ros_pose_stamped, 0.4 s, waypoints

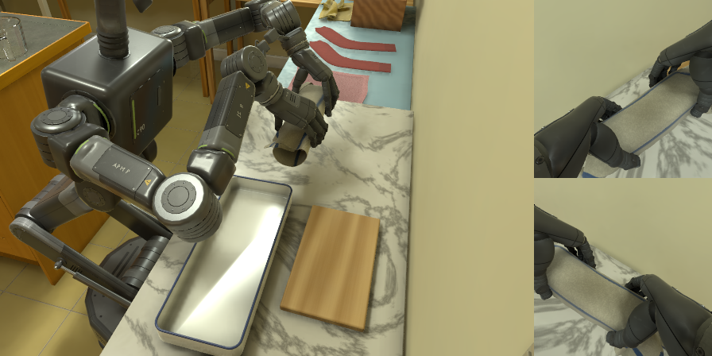R 480 37 976, 0 25 -97, 99 12 3, 71, tips 16 3 124, 21 90 125, 4 87 126, -12 85 122, -28 84 109. L 481 159 975, 0 -24 -97, -99 16 -4, 76, tips 15 0 125, 21 -98 127, 3 -84 127, -12 -85 121, -27 -87 109. Base. Camera 644 -748 1528, -22 72 -65, 96 29 0
right_pose: {position: {x: 0.4803, y: 0.0372, z: 0.9761}, orientation: {x: -0.656, y: -0.744, z: -0.097, w: 0.084}}
right_gripper: {position: 0.0711}
right_thumb: {thumb_x: 0.0157, thumb_y: 0.0025, thumb_z: 0.1241}
right_index: {index_x: 0.0207, index_y: 0.0898, index_z: 0.1252}
right_middle: {middle_x: 0.0036, middle_y: 0.0873, middle_z: 0.1255}
right_ring: {ring_x: -0.0124, ring_y: 0.0854, ring_z: 0.1221}
right_little: {little_x: -0.0277, little_y: 0.0841, little_z: 0.1093}
left_pose: {position: {x: 0.4807, y: 0.1588, z: 0.9747}, orientation: {x: 0.642, y: -0.757, z: 0.093, w: 0.081}}
left_gripper: {position: 0.0759}
left_thumb: {thumb_x: 0.0151, thumb_y: 0.0000, thumb_z: 0.1250}
left_index: {index_x: 0.0208, index_y: -0.0978, index_z: 0.1266}
left_middle: {middle_x: 0.0034, middle_y: -0.0841, middle_z: 0.1267}
left_ring: {ring_x: -0.0121, ring_y: -0.0851, ring_z: 0.1214}
left_little: {little_x: -0.0273, little_y: -0.0869, little_z: 0.1091}
base: {forward: 0.0000, left: 0.0000, turn_left: 0.000}

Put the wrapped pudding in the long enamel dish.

right_pose: {position: {x: 0.4670, y: -0.0599, z: 0.9764}, orientation: {x: -0.652, y: -0.748, z: -0.096, w: 0.084}}
right_gripper: {position: 0.0560}
right_thumb: {thumb_x: 0.0156, thumb_y: 0.0165, thumb_z: 0.1239}
right_index: {index_x: 0.0207, index_y: 0.0834, index_z: 0.1253}
right_middle: {middle_x: 0.0042, middle_y: 0.0820, middle_z: 0.1244}
right_ring: {ring_x: -0.0118, ring_y: 0.0834, ring_z: 0.1219}
right_little: {little_x: -0.0278, little_y: 0.0841, little_z: 0.1093}
left_pose: {position: {x: 0.4656, y: 0.0623, z: 0.9753}, orientation: {x: 0.646, y: -0.753, z: 0.095, w: 0.081}}
left_gripper: {position: 0.0615}
left_thumb: {thumb_x: 0.0156, thumb_y: -0.0104, thumb_z: 0.1260}
left_index: {index_x: 0.0209, index_y: -0.0986, index_z: 0.1269}
left_middle: {middle_x: 0.0037, middle_y: -0.0745, middle_z: 0.1251}
left_ring: {ring_x: -0.0121, ring_y: -0.0842, ring_z: 0.1214}
left_little: {little_x: -0.0273, little_y: -0.0874, little_z: 0.1088}
